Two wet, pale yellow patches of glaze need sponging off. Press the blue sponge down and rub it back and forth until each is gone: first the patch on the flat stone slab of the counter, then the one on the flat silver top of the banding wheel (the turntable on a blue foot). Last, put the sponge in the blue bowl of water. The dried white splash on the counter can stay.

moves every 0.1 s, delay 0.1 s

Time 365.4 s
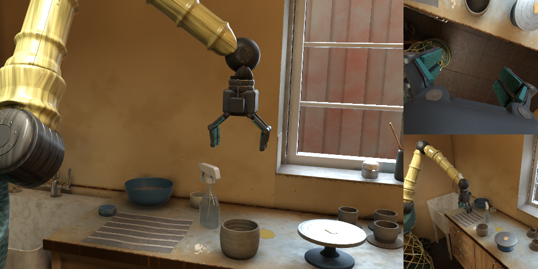C510 R526558539500600501596500472112e423437535

hold
Re502497495
Re506492487
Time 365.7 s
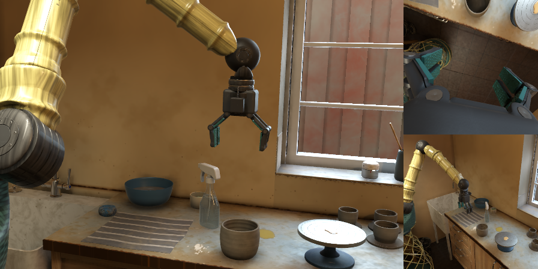C510 R526558539500600501596500472112e423437535

Re509489481
R499500500e509489481
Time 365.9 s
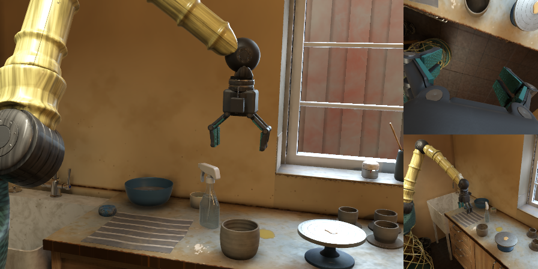C510 R526558539500600500596500472112e424435532

R494503506502500499500e499497495
R487509515503499499500e486508515
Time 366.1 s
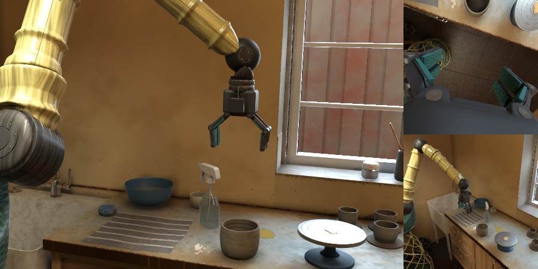C510 R525558540500600502596500472112e426433528

R479517525505498498500e483510517
R472524533507498498500e487503506
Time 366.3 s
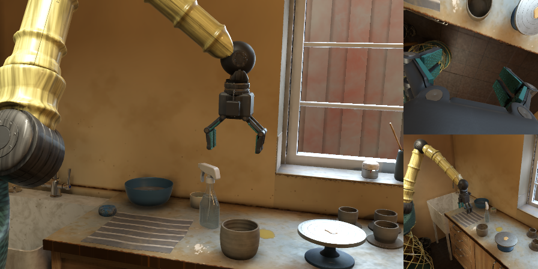C510 R523561544501600504596500473112e424435531

R469529533509499498500e494499499
R469530533509499498500e499497496
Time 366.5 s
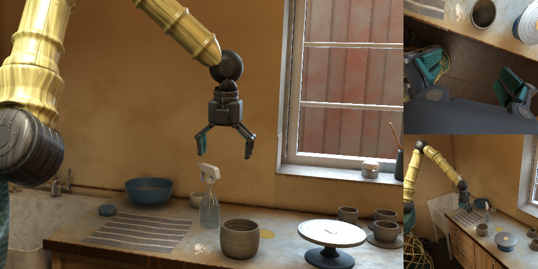C510 R516567552503600509597500474112e421436533

R468530534508499498500e503497495
R467530535508499499500
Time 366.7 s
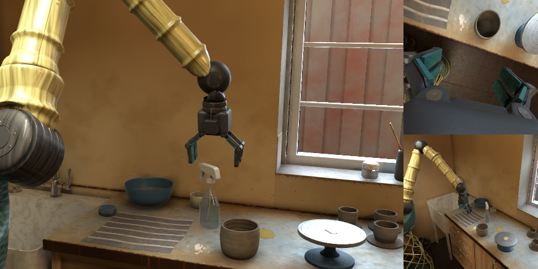C510 R510574559505599515597499475112e420436533

R466530536508500499500
R467529534508500498500e515499497
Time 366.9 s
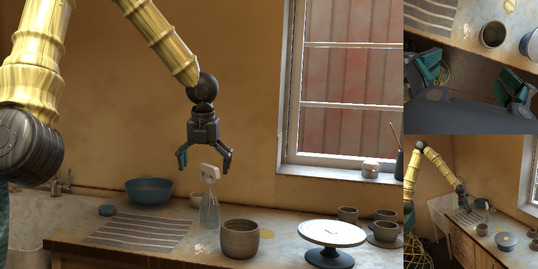C510 R503580567506598520597500475112e421436533

R467528535507500498500e521499496
R466527535506500498500
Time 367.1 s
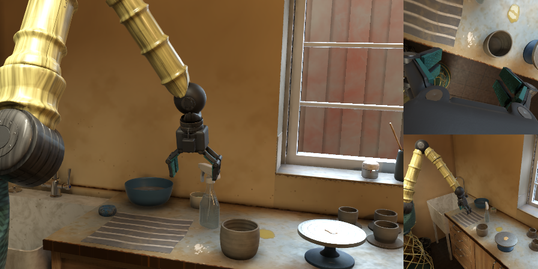C510 R496587575508596525597499475112e423436533

R465527537506500498500
R465525537505500498500e530505502
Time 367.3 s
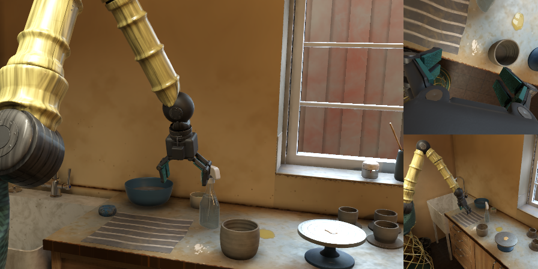C510 R489593583510595529597498475112e426437534

R465522538504500498500e529507506
R465519539503500498500e525510510
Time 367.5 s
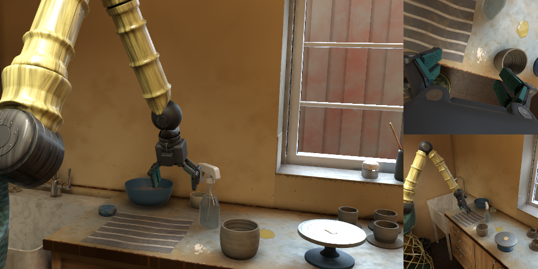C510 R482599592511594531597497474112e432438535

R467516536502501498500e509512515
R471512532501501498500e520510509
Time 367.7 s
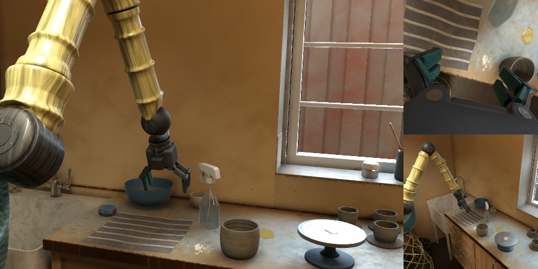C510 R473604602514593533596495473112e435442540

R474509529e529509505
R473508532500500500500e531513507
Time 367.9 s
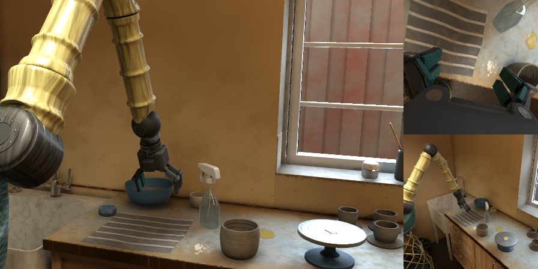C510 R467606609515593533596494473112e442444541

R467510537e526518514
R462509541499501500500e520521518
